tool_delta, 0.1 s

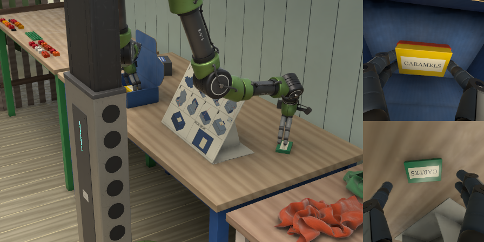R 407 929 1906, -5 100 1, -31 0 -95, 117, tips 0 -68 146, 12 66 147, -12 66 146. L -233 954 2445, 11 99 6, -49 0 87, 83, tips 0 49 145, 12 -51 146, -12 -51 147. Base. Camera 995, 0 42 91, 100 0 0

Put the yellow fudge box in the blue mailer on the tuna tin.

R501500519500500500491t500503500i500495500m500495500 L499500498500500500487t500499500i500501500m500500500 B500500500
